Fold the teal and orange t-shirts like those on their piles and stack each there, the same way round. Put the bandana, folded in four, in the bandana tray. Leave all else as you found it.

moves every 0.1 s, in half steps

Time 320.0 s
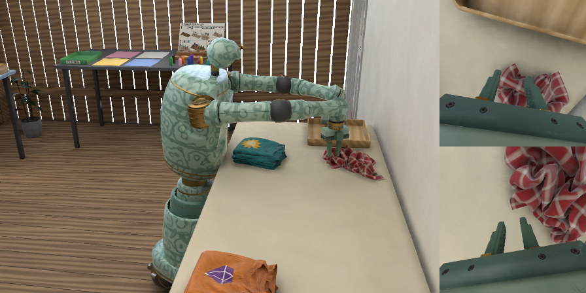C523 R618714710500600500597500526027e555647676 L626713752498600491599500484044e575659807

R503534501 L501530497
R500522500 L501520497
R498510501 L499510498
hold
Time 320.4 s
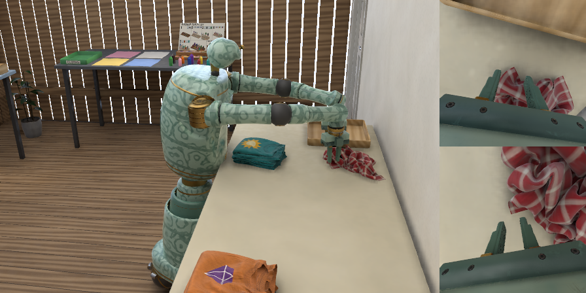C523 R619719710500600500597500526027e556651677 L627718751498600491599500484044e575662806

hold
R500498500
hold
hold
R503510501500496500500 L499508498
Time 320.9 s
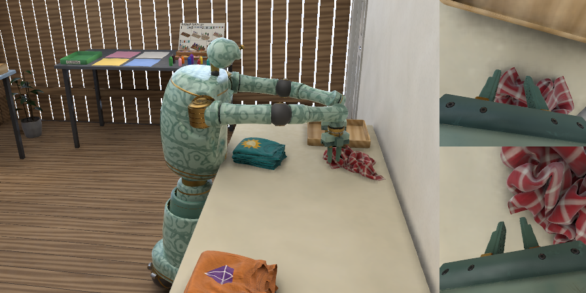C523 R619719710500600500596500526027e556651677 L627718751499600491599500484044e575662806

R505520502500492500500 L498518494500498500503
R506526504500490500500 L497524493
R507528506500490500500 L497524493
R503522507 L498518494
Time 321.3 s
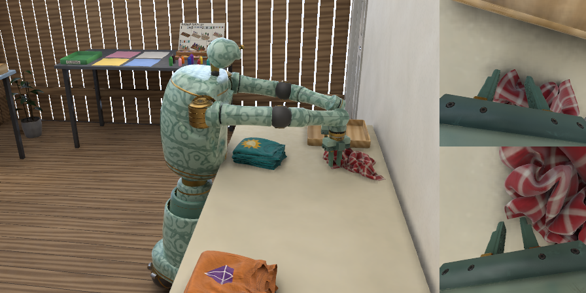C523 R621725711500600500594500533027e556655681 L626723750498600491599500485047e574665805

R498516512 L499514496
R496508512 L499508496
R495504515 L497506497
R496500512
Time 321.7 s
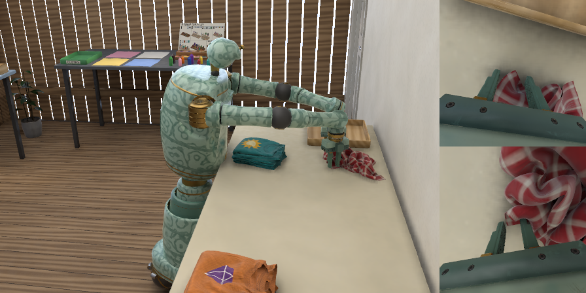C523 R620727714500600500594500533027e556656683 L626725749498600491599500485047e574666804

R497498508 L497500499
R497498503
hold
hold
R498500501 L500500500
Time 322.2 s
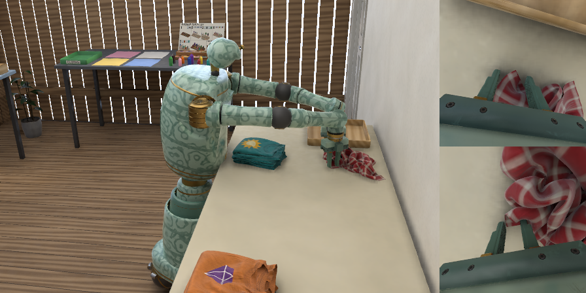C523 R620727714500600500594500533027e556656683 L626725749499600491599500485047e574666804

R498502501 L500504500
R499504498 L498504501501502497500
R500504500 L498504501
R498502501 L500504500500500500500
